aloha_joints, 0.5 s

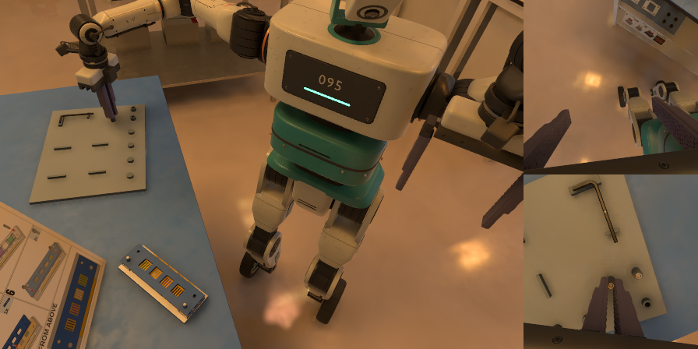R joints 103 119 -106 101 -97 87 -122, 200 -630 42, 0 0 -100, -97 -25 0, 9. L joints -1 124 40 127 -41 94 -128, 263 264 315, 0 0 -100, 0 -100 0, 128. Torso joints 390. Base. Camera 737 162 745, -61 -30 -74, -51 86 7
[-0.020, 2.161, 0.692, 2.224, -0.713, 1.640, -2.231, 1.00, 1.792, 2.080, -1.842, 1.757, -1.688, 1.513, -2.133, 0.07, 0.390, 0.000, 0.000, 0.000]

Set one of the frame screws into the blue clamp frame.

[-0.021, 2.162, 0.692, 2.223, -0.713, 1.640, -2.232, 1.00, 1.787, 2.070, -1.760, 1.803, -1.669, 1.597, -2.122, 0.00, 0.390, 0.000, 0.000, 0.000]
